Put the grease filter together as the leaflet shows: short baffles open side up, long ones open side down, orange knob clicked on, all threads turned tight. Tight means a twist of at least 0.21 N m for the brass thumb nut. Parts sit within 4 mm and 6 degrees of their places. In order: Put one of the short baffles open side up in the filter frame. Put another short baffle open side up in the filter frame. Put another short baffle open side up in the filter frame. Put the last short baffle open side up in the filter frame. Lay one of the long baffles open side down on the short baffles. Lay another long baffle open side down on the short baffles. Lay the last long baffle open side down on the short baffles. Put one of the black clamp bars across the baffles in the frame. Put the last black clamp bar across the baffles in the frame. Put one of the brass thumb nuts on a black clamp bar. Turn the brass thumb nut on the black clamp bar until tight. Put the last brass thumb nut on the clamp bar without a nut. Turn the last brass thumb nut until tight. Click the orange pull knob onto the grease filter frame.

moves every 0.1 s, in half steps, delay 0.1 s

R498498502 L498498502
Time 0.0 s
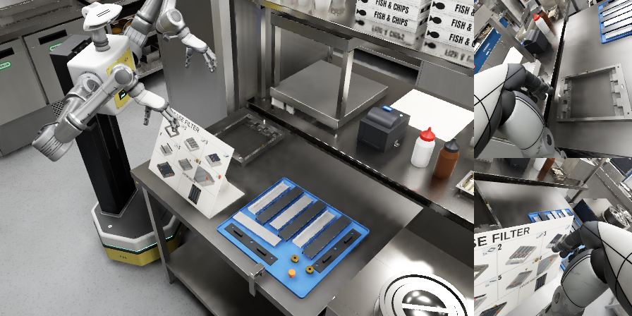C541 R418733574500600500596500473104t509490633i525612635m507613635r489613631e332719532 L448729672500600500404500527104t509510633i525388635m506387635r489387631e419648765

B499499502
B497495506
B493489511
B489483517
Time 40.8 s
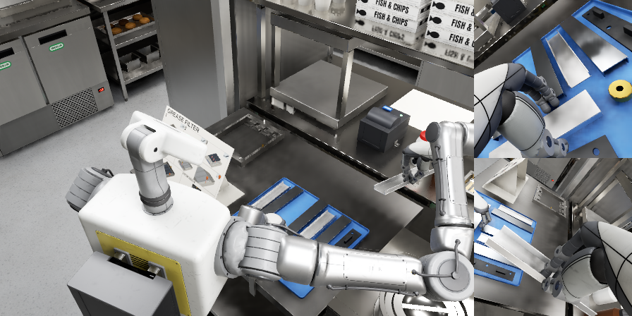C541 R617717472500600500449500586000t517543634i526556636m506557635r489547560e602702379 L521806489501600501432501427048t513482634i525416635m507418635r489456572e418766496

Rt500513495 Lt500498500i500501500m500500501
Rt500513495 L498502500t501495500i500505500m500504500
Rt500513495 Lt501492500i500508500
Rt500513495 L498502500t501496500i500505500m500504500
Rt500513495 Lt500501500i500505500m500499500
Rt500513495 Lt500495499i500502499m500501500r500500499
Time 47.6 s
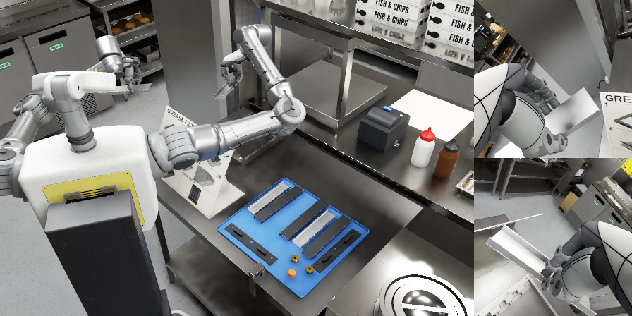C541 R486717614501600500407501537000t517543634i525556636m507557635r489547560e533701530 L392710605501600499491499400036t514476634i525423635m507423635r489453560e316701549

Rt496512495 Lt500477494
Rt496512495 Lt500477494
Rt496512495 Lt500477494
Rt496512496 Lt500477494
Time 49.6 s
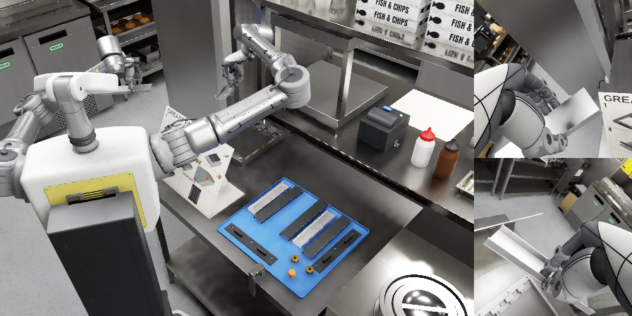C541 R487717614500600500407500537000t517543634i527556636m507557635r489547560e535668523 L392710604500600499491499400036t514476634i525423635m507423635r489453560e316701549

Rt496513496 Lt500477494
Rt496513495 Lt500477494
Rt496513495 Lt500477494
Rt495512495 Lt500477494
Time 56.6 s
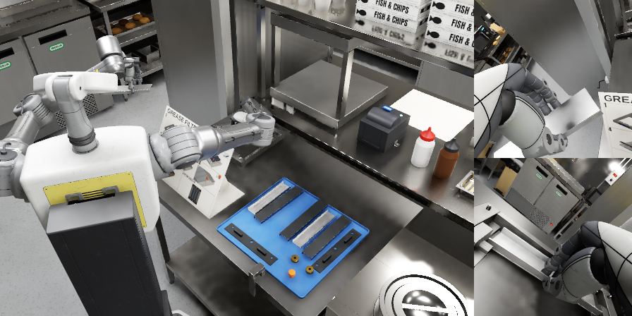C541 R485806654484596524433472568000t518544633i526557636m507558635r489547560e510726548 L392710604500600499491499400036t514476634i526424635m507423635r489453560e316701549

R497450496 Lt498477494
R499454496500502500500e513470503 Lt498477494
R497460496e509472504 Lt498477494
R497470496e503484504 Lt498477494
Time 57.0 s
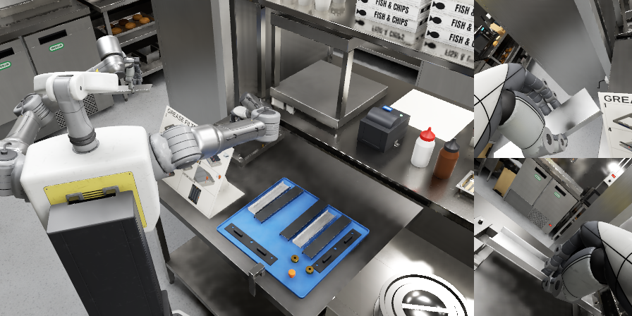C541 R486798654484596524433472569000t518544633i526557636m507558635r489547560e515719547 L392710604500600499491499400036t514476634i526424635m507423635r489453560e316701549

Lt498477494
Lt498477494
R497496496 Lt498477494
Lt498477494
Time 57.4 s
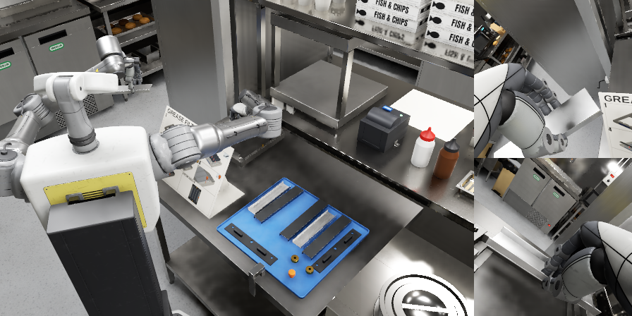C541 R485795654484596524433472569000t518544633i526557636m507558635r489547560e517716546 L392710604500600499491499400036t514476634i526424635m507423635r489453560e316701549

R497498496500498500500 Lt498477494
R496506499498496502500 Lt498477494m500512496
R492514500499494504500 Lt498477494
R493518497 Lt498477494
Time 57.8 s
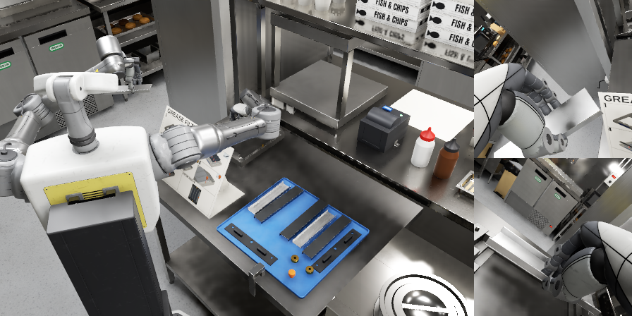C541 R485796654482596523432472568000t518544633i526557636m507558635r489547560e515718547 L392710604500600499491499400036t514476634i526424635m507423635r489453560e316701549

R497518496 Lt498477494
R497514496 Lt498477494
R497510495 Lt498477494
R497504495 Lt498477494
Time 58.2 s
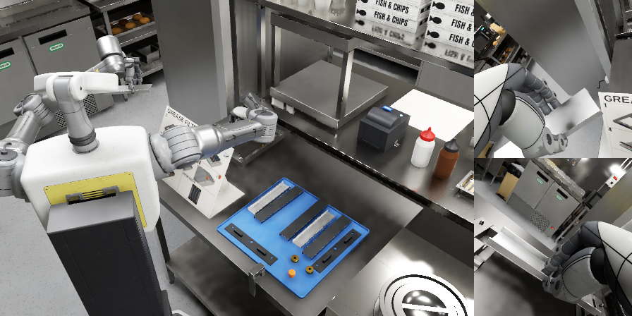C541 R484800654481596522432471567000t518544633i526557636m507558635r489547560e512722548 L392710604500600499491499400036t514476634i526424635m507423635r489453560e316701549

R499498496 Lt498477494
Lt499477494
Lt499477494
Lt499477494
Lt499477494
R497494496 Lt499477494
Lt499477494
R497494496 Lt499477494
Rt502513495i498491497m499494497 Lt499477494
Lt499477494
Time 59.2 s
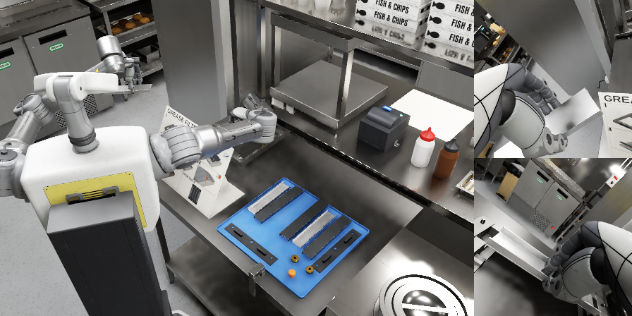C541 R484801654481596522432471567000t518544633i526557636m507558635r489547560e512723548 L392710604500600499491499400036t514476634i526424635m507423635r489453560e316701549

Lt499477494
R499498496 Lt499477494
R499500496 Lt499477494
R497504496 Lt499477494
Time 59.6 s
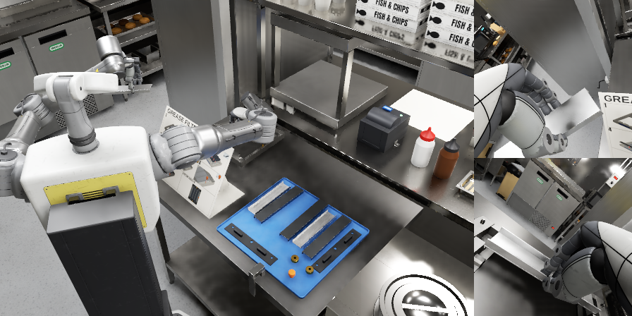C541 R484801654481596522432471567000t518544633i527557636m507558635r489547560e511723548 L392710604500600499491499400036t514476634i526424635m507423635r489453560e316701549

R497508496 Lt499477494
R497510496 Lt499477494
R497512496 Lt499477494
R497512496 Lt499477494
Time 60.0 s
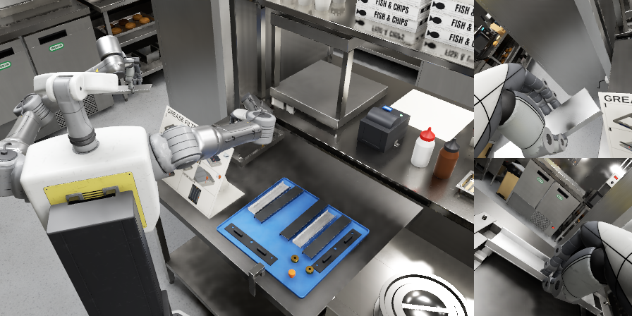C541 R484803654481596522432471567000t517544633i527556636m507558635r489547560e510725549 L392710604500600499491499400036t514476634i526424635m507423635r489453560e316701549

R497510496 Lt499477494
R499510496 Lt499477494
R497508495 Lt499477494
R499504494 Lt499477494
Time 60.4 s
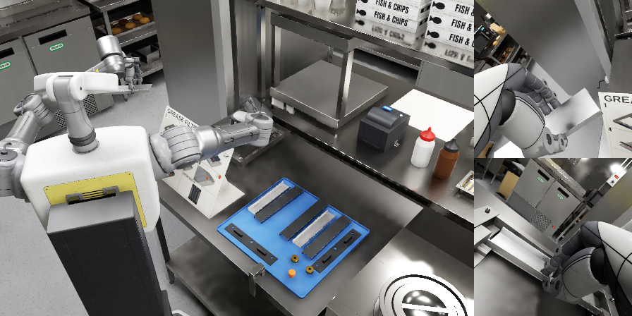C541 R484807654481596522432471567000t517544633i527557636m507558635r489547560e507727550 L392710604500600499491499400036t514476634i526424635m507423635r489453560e316701549

Lt499477494
Lt499477494
Lt499477494
Rt502511496i497493497m499496498 L497498496t499477494
R497496496t501504499i499497499m500498499 L487502495494498491500t499477494e481498496
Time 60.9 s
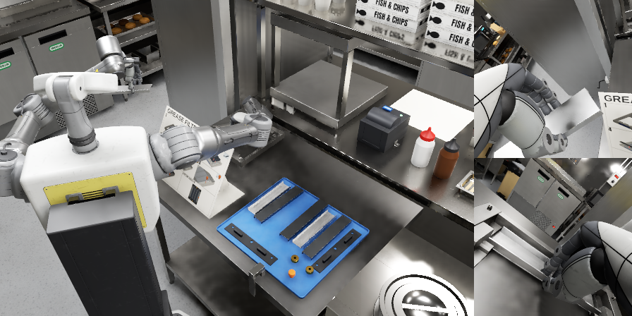C541 R485808654481596522432471567000t518544633i527557636m507558635r489547560e507728550 L392710604500600499491499400036t514476634i526424635m507423635r489453560e316701549

Rt500499500i501500500m501500500 L474506491488494482500t499477494e459498490
Ri501500500m500501500 L465508489484492475500t499477494e456512487
R495490497t500499500i500501500 L463508489482492471500t499477494
R495466495500496502500m500501500 L467508489480492472500t499477494
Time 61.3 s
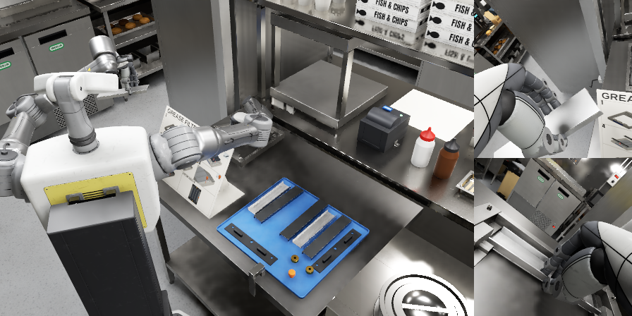C541 R485808654481596522432471567000t517542634i528558636m507559635r489547560e507728550 L389711603512599492494493400036t514476634i526424635m507423635r489453560e309702547

R492438491503492504500t500498500i499503500m500503500e520468500 L471508488477490470500t499477494
R485414489505488505500t499493500i500507499m500506500r500499503 L475506487477490470500t500477494i498511497
R476400485506484507500t499494500i499508499r500499505 L477502488478490472500t500477494
R463398477506482509500i499505499r500499506 L478502490478488472500t500477494
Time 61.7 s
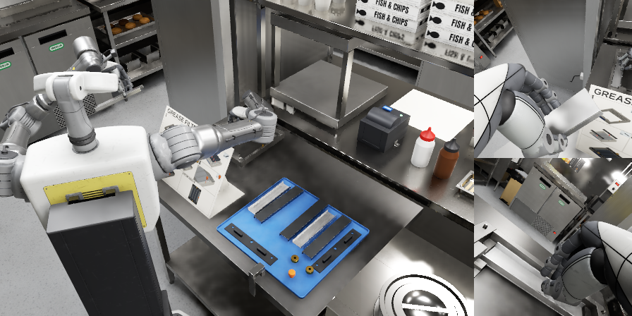C541 R483797653478595523429468563006t517539634i527561636m507562635r489547561e513721548 L383713601535591478498477403036t514476634i526424635m507423635r489453560e303710543

R452400475506480511500r500499506e523464491 L480502492478488472500t500477495
R445406473506478511500r500498505e516468497 L484500493478488472500t500477495
R440410470504476511500r500498504e510474498 L489498494478488474500t500477494
R438412468505476513500t500500501e506480501 L491498496478488474500t500477494
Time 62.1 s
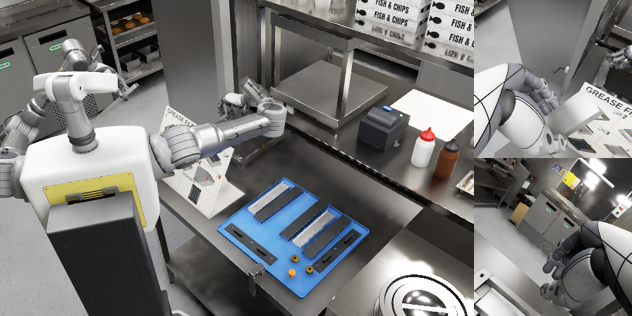C541 R473776649469592524423461550014t516536634i526566635m507565635r489545569e520712544 L380713599555577468500461408036t514476634i525424635m507423635r489453560e300717540

R439412470505478513500 L493496497478488472500t500477494
R436414468505478513500r500500501 L493494497478488472500t500477494
R434412469505476513500 L494494499476488474500t500477494
R436412468503476514500 L496494501476488474500t500477494
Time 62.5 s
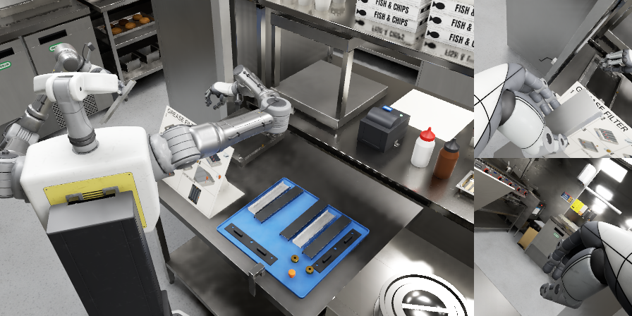C541 R459757642457588521420452536014t516536635i526566635m507566635r489544571e523707543 L380712599573557462498446416036t514476634i525424635m507423635r489453560e300723537

R437412470503476514500e487484517 L498492502476488474500t500477494
R437414470502478512500 L501492504476488474500t500477494
R436414468501478512500 L501490504476488472500t500477494
R436416468501478514500 L501490506476488472500t500477494i499511498
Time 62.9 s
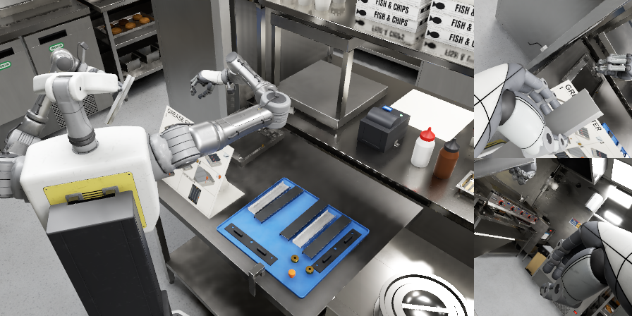C541 R445739636447583515419445520014t516536635i526566635m507566635r489544571e522703545 L380710600585534460493432427036t514476634i525424635m507423635r489453560e301728536

R437416470501478514500 L504490507476488474500t500477494
R437414470501476514500 L504492509476488474500t500477494
R437414470501476512500e464510532 L504492511476488474500t500477494
R437414470499478513500e460508535 L507490513476488474500t500477494
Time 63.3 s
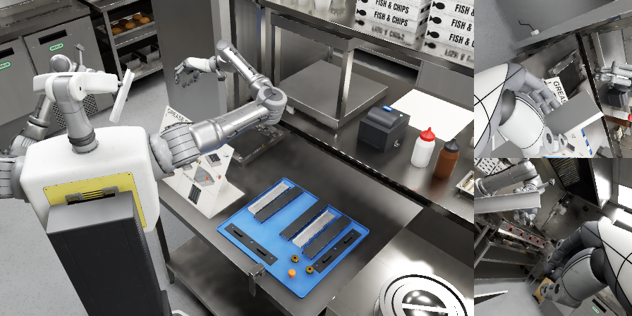C541 R431720630437578506423437506014t516536635i526566635m507566635r489544571e518701549 L382707602593509465485422440036t514476634i525424635m507423635r489453560e304733534

R437416470499478515500e455510538 L505490515474488475500t500477494
R437416470499478515500e451508539 L507492515474488475500t500477494
R437418470499478513500e447504540 L508492517474488475500t500477494
R441422472498480511500e441510541 L508494519474488475500t500477494
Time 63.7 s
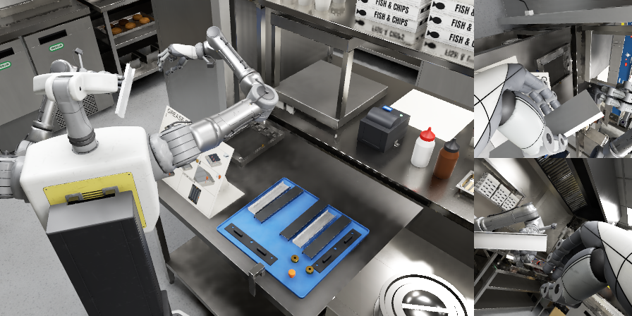C541 R418702624430571494429430494014t516536635i526566635m507566635r489544571e510702556 L383705607595485474474415454036t514476634i525424635m507423635r489453560e308738533

R446430475498482511500e442510537 L508494521474488475500t500477494e516510499
R457444478498486509500 L511494522474490475500t500477494e504504499
R466456483497490507500 L511496522474490475500t500477494e498500500
R481474488499494504500 L509498523474490475500t500477494e498500498
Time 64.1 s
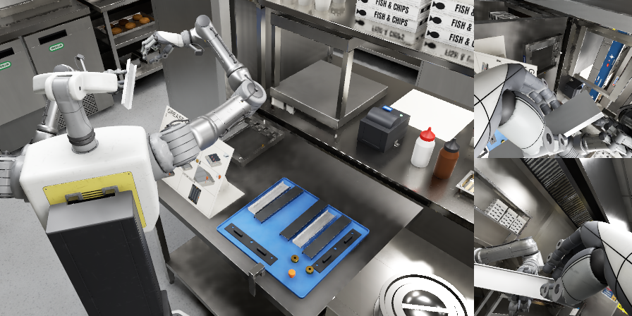C541 R406687618427566484435425486014t516536635i526566635m507566635r489544571e500702563 L386703613592463486461414468036t514476634i525424635m507423635r489453560e311740532

L509498525476490474500t500477494e508504498
R499498496 L511500522477490476500t500477494e510506500
L510502520477492478500t500477494e504500501
L506502517482494483500t500477494e500496502
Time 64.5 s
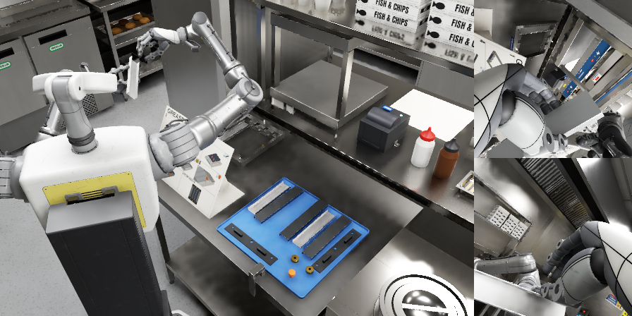C541 R404684617426565481437424485014t516536635i526566635m507566635r489544571e498702564 L388702619584445501446418481036t514476634i525424635m507423635r489453560e311742531

L503502514487494486500t500477494e503496504
L501500506492496491500t500477494e503498504
Lt500477494
Lt500477494
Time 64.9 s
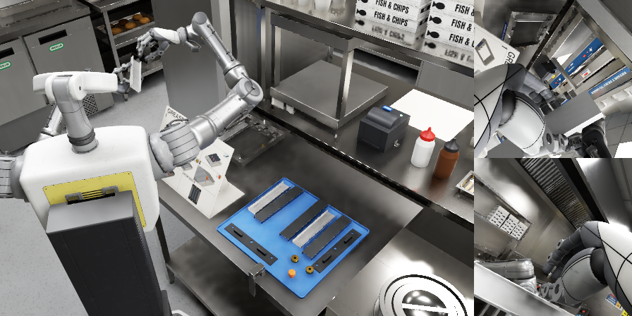C541 R404684617426564481437424485014t516536635i526566635m507566635r489544571e498702564 L389703623577437511439422487036t514476634i525424635m507423635r489453560e311742531

Lt500477494
Lt500477494
Lt500477494
Lt500476493
R497500496 L497496496t500476493
Lt500477494i499511497
Lt500477494
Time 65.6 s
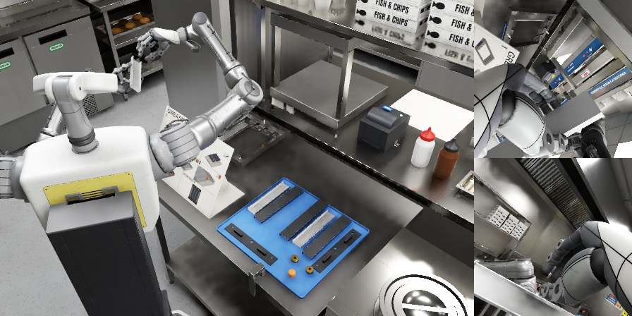C541 R404684617426564481437424485014t516536635i526566635m507566635r489544571e498702564 L389702623577437511439422487036t514476634i525424636m507423635r489453560e311742531

Lt500477494
Lt500477494
R492506489502502502500 Lt500477494
R477522478507510505500 Lt500477494
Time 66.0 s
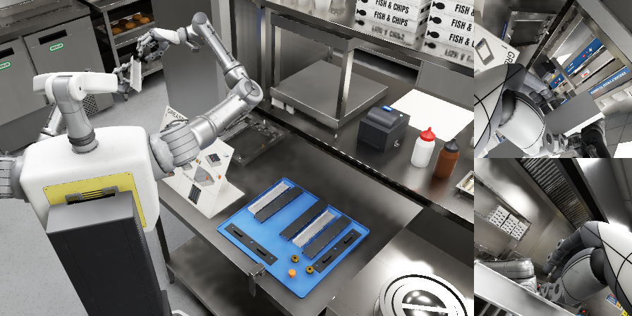C541 R404685617426564482437423485014t516536635i526566635m507566635r489544571e498702564 L389702623577437511439422487036t514476634i526424635m507423635r489453560e311742531

R466532473509514506500 Lt500477494
R460536474508512507500 Lt500477494
R459532480505508505500 Lt500477494
R465526489 Lt500477494
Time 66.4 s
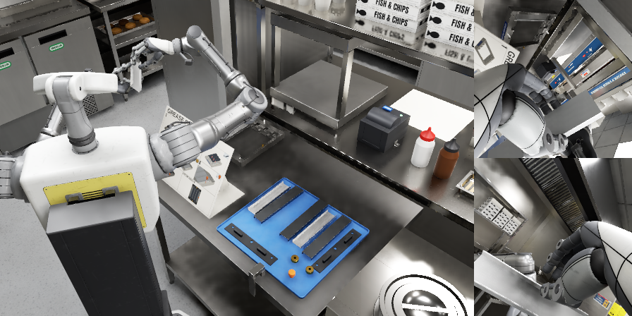C541 R396692613422562491439422486014t516536635i526566635m507566635r489544571e502709561 L389702623577437511439422487036t514476634i526424635m507423635r489453560e311742531

R476516493 Lt500477494
R487508495 Lt500477494
R497500495 Lt500477494
Lt500477494
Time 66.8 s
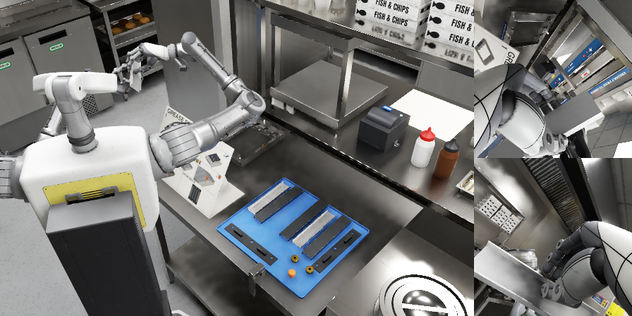C541 R392695613422562492440421486014t516536635i526566635m507566635r489544571e500712561 L389702623577437511439422487036t514476634i526424635m507423635r489453560e311742531

Lt500477494
R497498496 Lt500477494
Lt500477494
Lt500477494
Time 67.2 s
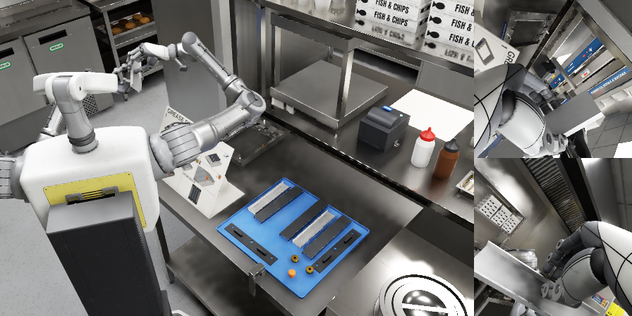C541 R392695612422562492440421486014t516536635i526566635m507566635r489544571e501712561 L389702623577437511439422487036t514476634i526424635m507423635r489453560e311742531

R497498496 Lt500477494
Lt500477494
Lt500477494
Lt500477494
Rt500502500m500498500 Lt500477494
R497498496t501506500i500496501m500495500 Lt500477494
R495500497m500495500 Lt500477494
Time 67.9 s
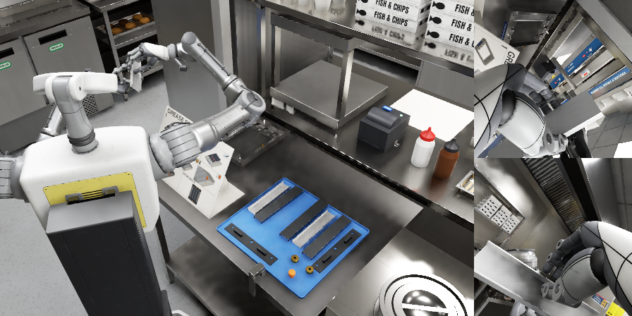C541 R392695612422562492440421486013t516537635i526566635m507564635r489544571e500712561 L389702623577437511439422487036t514476634i526424635m507423635r489453560e311742531

Rt501506500i500495500m500494500 Lt500477494
Rt501505500i500494500m500494500 Lt500477494
Rt501505500i500493500m500495500 Lt500477494
Rt500502499i500495499m500499499 Lt500477494
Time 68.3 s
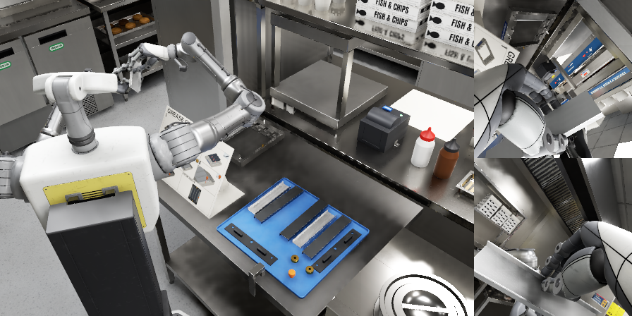C541 R392695613422562492440421486000t517542635i526560636m507558636r489544571e500712561 L389702623577437511439422487036t514476634i526424635m507423635r489453560e311742531

Rt501507497i499498498m499497497r500500499 Lt500477494
Rt501513495i498497497m499494496r500500497 Lt500477494
Rt502517494i498495498m499493497 Lt500477494
Rt501515495r500500497 Lt500477494
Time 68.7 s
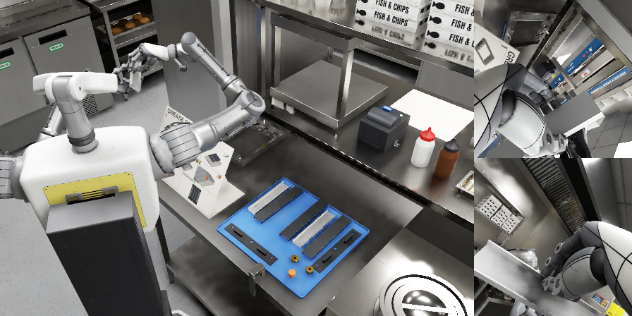C541 R392695613422562492440421486000t517544634i525558635m507558635r489544570e500712561 L389702623577437511439422487036t514476634i526424635m507423635r489453560e311742531

R499496496t501514495i499494498m500492497r500500497 Lt500477494
R499496494t501514495m500492496r500500497 Lt500477494
Rt501514495r500500497 Lt501477494
Rt501515495i499495498r500501497 Lt501477494
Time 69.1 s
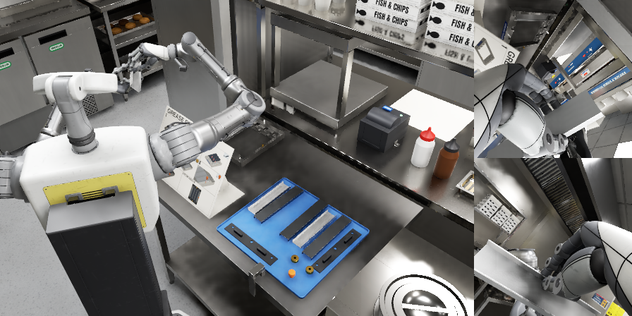C541 R392695612422562492440421486000t517544634i526557635m507557635r489544566e500712561 L389702623577437511439422487036t514476634i526424635m507423635r489453560e311742531

Rt501515494r500501497 Lt501477494
Rt501515494i499496498r500501497 Lt501477494
Rt501515494 Lt500487497i500506499m499506498
Rt501515494r500501498 L497498496t500499500i500501500m500501500
Rt501515495 Lt500501500i500499500m500499500
Rt501514495r500501499 L497498496
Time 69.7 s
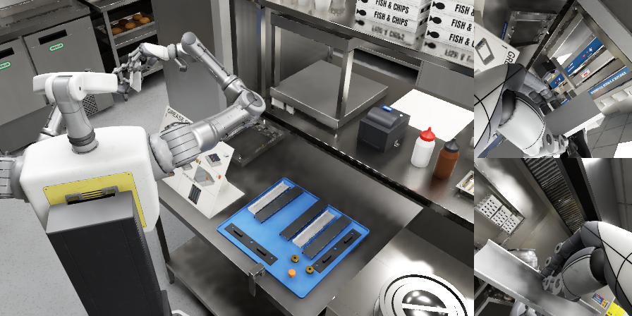C541 R392695612422562492440421486000t517544634i526558635m507557635r489545561e500712561 L389702623577437511439422487039t514478634i526423635m507423635r489453560e311742531

Rt500514495 L497498496i500499500m500499500
Rt500514495 Lt500500499i500499500m500499500
R512490498t500514495e502490502 L491504496t499504500i500495500m500495500
R537476500502500498500t500514495e514480497 L476516493t499505500i500494500m500494500r500502505
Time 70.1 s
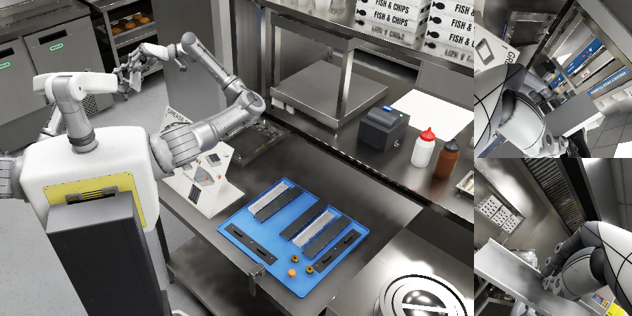C541 R392695612422562492440421486000t517544634i526558635m507557635r489546560e500712561 L389703623577437511439422487041t514479634i526421635m507421635r489453560e311742531

R562478505501500496500t500514495e524480489 L461526490t499503500i500496500m500496500r500503507
R584500509502500489500t500514495 L455532489t500501500r500503507
R592526511501500484500t500514495 L453534490r500501506
R591542514502498481500t500514495 L453534491
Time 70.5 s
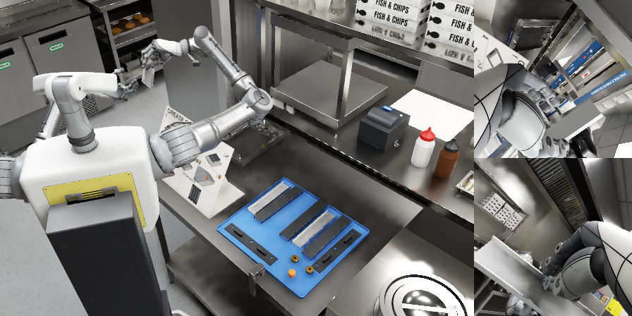C541 R408694614425566493435425485000t517544634i526558635m507557635r489546560e507708558 L381709622577437511439422487050t513483634i526416635m507416635r489456568e308745528

R587552514502498479500t500514495e521488485 L457532491
R587556514502500479500t500514495e520486488 L463526491r500500501
R584556513502500479500t500514495e516490488 L474516493
R584558513502500479500t500514495e512494489 L487506495
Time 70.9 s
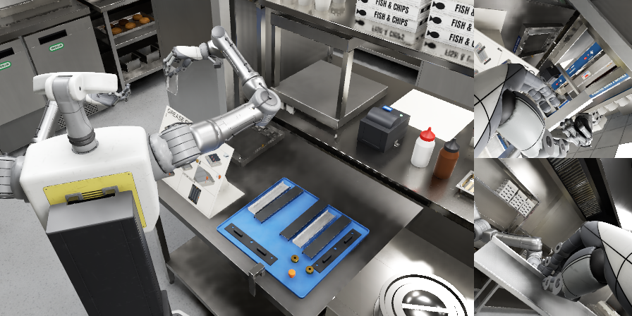C541 R428706618435576494426435484000t517544634i526558635m507557635r489546560e513706553 L372716621577437511439422487050t513483634i526416635m507416635r489456571e304747524

R584562513501504477500t500514495e512498489
R582564511502506479500t500514495e514500487
R578566510502510479500t500514495e516498487
R576568511502514479500t500514495e518502480 L499498496
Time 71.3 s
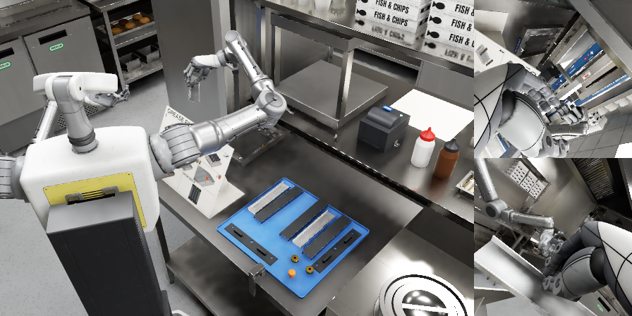C541 R447721622446584497417447486000t517544634i526558635m507557635r489546560e518705549 L372716621577437511439422487050t513483634i526416635m507416635r489456571e304748524

R573572509500518482500t500514495e520504477
R571574508500524482500t500514495
R567576508500526482500t500514495
R565578507499528484500t500514495
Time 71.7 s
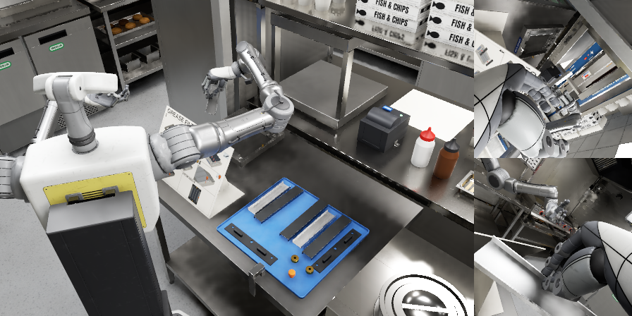C541 R463737625459591504409459500000t517544634i526558635m507557635r489546560e524705542 L372716621577437511439422487050t513483634i526416635m507416635r489456571e304748524

R563580509497532484500t500514495
R563580509497534484500t500514495e517504476
R561580508497532484500t500514495
R563580507497532484500t499514495i499495499
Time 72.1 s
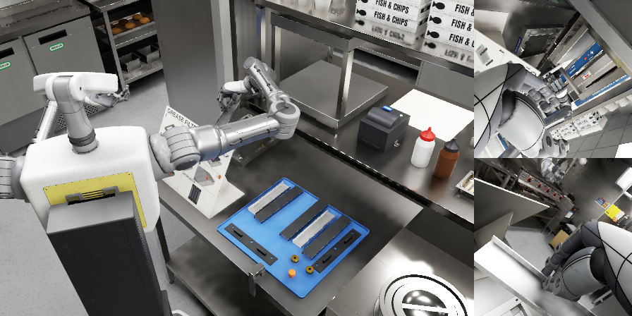C541 R478756627471595509408469523000t517544634i526558635m507557635r489546560e529707535 L372716621577437511439422487050t513483634i526416635m507416635r489456571e304748524

R561580510495534487500t499514495
R561582510495534487500t499514494
R561582510493532485500t499514495
R559580510490534484500t499514495
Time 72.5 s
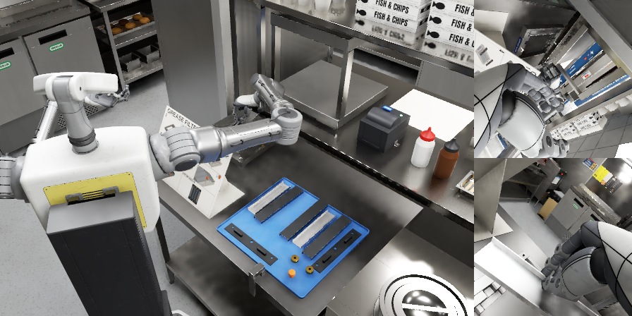C541 R493774630483598510413480546000t517544634i526559636m507557635r489546560e531710531 L372716621577437511439422487050t513483634i526416635m507416635r489456571e304748524

R553572509490532484500t499514495e488514513
R540560508491528486500t499514495e487510515
R528546506491524488500t499514495
R517532505491518488500t499514495
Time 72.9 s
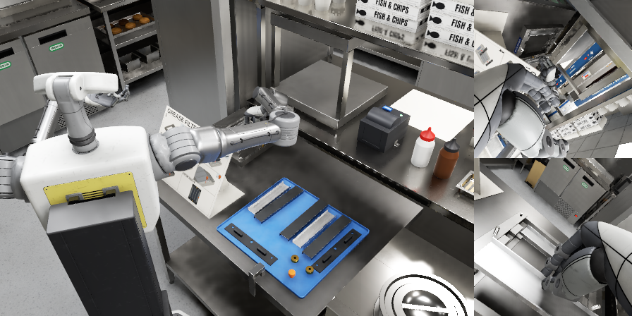C541 R505790632495600504424493565000t517544634i526558636m507557635r489546560e529713532 L372716621577437511439422487050t513483634i526416635m507416635r489456571e304748524

R509516502492512491500t499514495
R502504500t499514495
Rt499514495
Rt499514495
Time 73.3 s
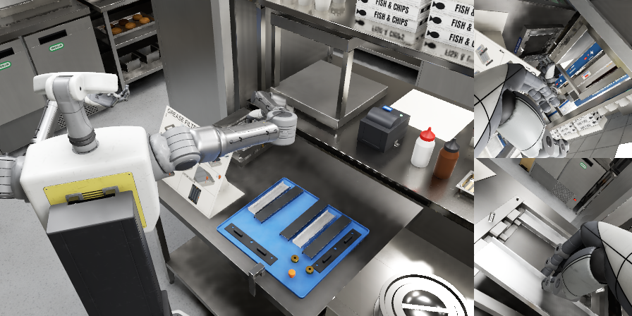C541 R507794633499600500429500571000t517544634i526558636m507557635r489546560e528714534 L372716621577437511439422487050t513483634i526416635m507416635r489456571e304748524

Rt499514495
Rt499514495
Rt499514495
R498496498t499514495
Rt499514495
Rt499514495
Rt499514495
Rt499514495
Rt499514495
R499508496500494500500t499514495
R499520494498490500500t499514495
